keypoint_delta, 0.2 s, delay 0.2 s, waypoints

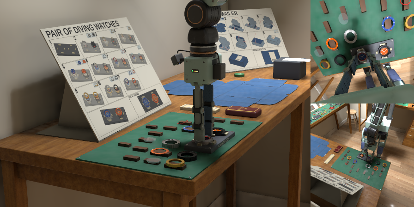R 111 353 1219, 0 100 0, 47 0 88, 38. Base. Camera 399, 0 23 97, 100 2 0

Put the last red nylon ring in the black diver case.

R499493506498500496502500504 B500500500
